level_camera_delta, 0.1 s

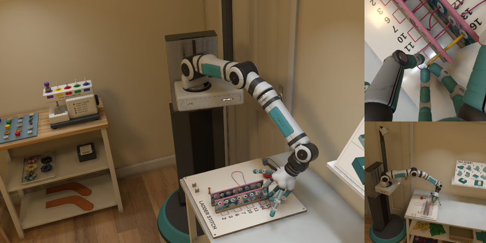R 259 1048 1227, -52 85 9, 84 50 21, 15, tips 0 -15 147, 113 -37 129, 9 13 146, -9 12 146, -110 -36 131. Base. Camera 1095, -4 48 88, 100 9 0

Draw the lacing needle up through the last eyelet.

R498499486504511488501t500501500i500500500m500500500r500500500l497499497
